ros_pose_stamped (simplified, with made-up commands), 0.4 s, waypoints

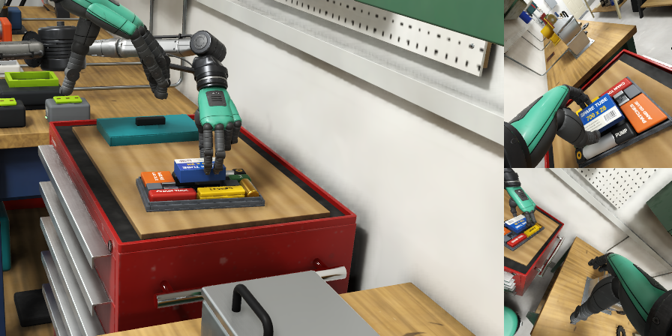R 328 -261 316, 0 0 -100, 100 0 0, 96, tips 15 -12 123, 21 106 124, 4 106 125, -13 107 122, -28 104 102. L 545 71 82, 1 1 -100, 0 100 1, 53, tips 15 -12 124, 23 -80 125, 6 -79 125, -10 -42 56, -22 -42 51. Base. Camera 223 -1207 570, 29 89 -35, 96 -28 8
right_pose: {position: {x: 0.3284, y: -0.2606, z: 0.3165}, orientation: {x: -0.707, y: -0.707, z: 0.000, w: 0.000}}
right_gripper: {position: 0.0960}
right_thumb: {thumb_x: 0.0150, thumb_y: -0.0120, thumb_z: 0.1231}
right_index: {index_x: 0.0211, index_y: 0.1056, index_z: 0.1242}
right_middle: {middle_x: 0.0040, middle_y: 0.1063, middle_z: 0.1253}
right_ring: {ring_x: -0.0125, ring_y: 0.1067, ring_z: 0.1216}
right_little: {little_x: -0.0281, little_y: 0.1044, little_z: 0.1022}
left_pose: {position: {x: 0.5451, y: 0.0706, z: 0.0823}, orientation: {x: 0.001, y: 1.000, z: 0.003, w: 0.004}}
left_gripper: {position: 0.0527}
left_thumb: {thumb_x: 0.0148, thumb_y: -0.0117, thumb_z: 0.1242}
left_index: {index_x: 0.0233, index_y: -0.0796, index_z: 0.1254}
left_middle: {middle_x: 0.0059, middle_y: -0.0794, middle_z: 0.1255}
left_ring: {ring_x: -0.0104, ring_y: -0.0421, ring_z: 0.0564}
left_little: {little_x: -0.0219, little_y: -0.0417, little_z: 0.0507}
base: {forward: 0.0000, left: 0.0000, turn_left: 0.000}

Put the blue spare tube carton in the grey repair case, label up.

right_pose: {position: {x: 0.3282, y: -0.2606, z: 0.3167}, orientation: {x: -0.707, y: -0.707, z: 0.000, w: 0.000}}
right_thumb: {thumb_x: 0.0149, thumb_y: -0.0120, thumb_z: 0.1231}
left_pose: {position: {x: 0.5467, y: 0.0695, z: 0.0694}, orientation: {x: 0.007, y: 1.000, z: 0.007, w: -0.006}}
left_gripper: {position: 0.0381}
left_thumb: {thumb_x: 0.0162, thumb_y: -0.0259, thumb_z: 0.1234}
left_index: {index_x: 0.0228, index_y: -0.0727, index_z: 0.1246}
left_middle: {middle_x: 0.0057, middle_y: -0.0725, middle_z: 0.1243}
left_ring: {ring_x: -0.0106, ring_y: -0.0423, ring_z: 0.0563}
left_little: {little_x: -0.0215, little_y: -0.0417, little_z: 0.0505}
base: {forward: 0.0000, left: -0.0001, turn_left: 0.000}
